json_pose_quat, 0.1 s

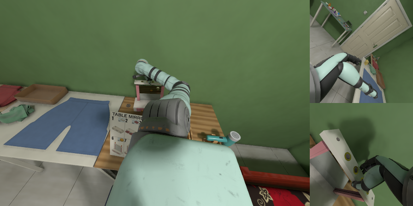R 166 -772 254, -34 -5 -94, 16 -99 -1, 31, tips 13 17 104, 18 60 105, 3 61 105. L 407 108 363, 48 -88 1, -84 -46 29, 81, tips 13 10 103, 18 -89 104, 3 -89 105. Base. Head -80 45. Camera 29 -83 720, 9 -70 -71, -98 -17 5
{"right": {"position": [0.166, -0.772, 0.254], "rotation": [0.011, 0.981, 0.080, -0.176], "gripper": 0.031, "thumb": [0.013, 0.017, 0.104], "index": [0.018, 0.060, 0.105], "middle": [0.003, 0.061, 0.105]}, "left": {"position": [0.407, 0.108, 0.363], "rotation": [0.448, 0.651, -0.264, 0.552], "gripper": 0.081, "thumb": [0.013, 0.010, 0.103], "index": [0.018, -0.089, 0.104], "middle": [0.003, -0.089, 0.105]}, "base": [0.000, 0.000, 0.000], "head": [-1.396, 0.777]}

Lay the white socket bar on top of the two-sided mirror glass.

{"right": {"position": [0.166, -0.772, 0.249], "rotation": [0.011, 0.981, 0.080, -0.175], "gripper": 0.016, "thumb": [0.014, 0.032, 0.101], "index": [0.018, 0.051, 0.103], "middle": [0.003, 0.056, 0.104]}, "head": [-1.395, 0.777]}
